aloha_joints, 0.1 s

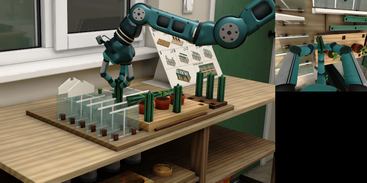R joints 17 43 61 7 -66 136, 648 -216 1050, 1 -36 -93, -95 -30 10, 17, tips 0 -19 152, 16 9 152, -12 7 150. Torso joints 832. Base. Camera 534 1150 1380, 4 -97 -25, -100 -5 3
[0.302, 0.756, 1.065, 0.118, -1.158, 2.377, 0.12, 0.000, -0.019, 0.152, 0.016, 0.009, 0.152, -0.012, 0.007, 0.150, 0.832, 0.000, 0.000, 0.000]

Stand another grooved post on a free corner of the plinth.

[0.303, 0.755, 1.063, 0.122, -1.154, 2.375, 0.02, 0.000, -0.011, 0.148, 0.008, 0.001, 0.147, -0.008, 0.003, 0.148, 0.832, 0.000, 0.000, 0.000]
